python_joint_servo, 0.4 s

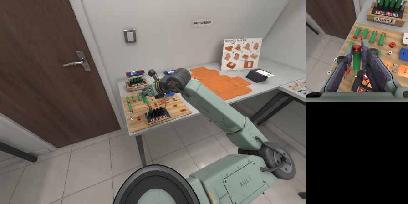R joints 72 82 -65 132 -85 63 18, 671 91 162, 46 62 -64, 73 -67 -14, 17. Torso joints 591. Base. Head 4 44. Camera 238 6 518, 72 5 -70, 7 -100 0
arm.servo_j([1.250, 1.436, -1.139, 2.302, -1.484, 1.108, 0.309])
arm.gripper.move(0.017)
torso.move(0.591)
base.move(0.000, 0.000, 0.000)
head.move(0.075, 0.770)

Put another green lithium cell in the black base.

arm.servo_j([1.472, 1.002, -1.122, 2.360, -1.320, 1.010, -0.236])
arm.gripper.move(0.010)
torso.move(0.589)
head.move(0.072, 0.770)
